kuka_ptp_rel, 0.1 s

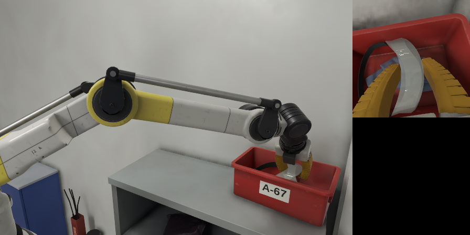R joints 3 63 103 26 65 131, 915 54 100, 44 37 -82, 65 -76 0, 41. Torso joints 263. Camera 380 -557 493, 22 94 -27, 97 -23 -1

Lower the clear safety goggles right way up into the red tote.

PTP_REL {A1 -0.02, A2 0.50, A3 0.78, A4 -0.02, A5 -0.01, A6 0.03}
GRIP(31.4)
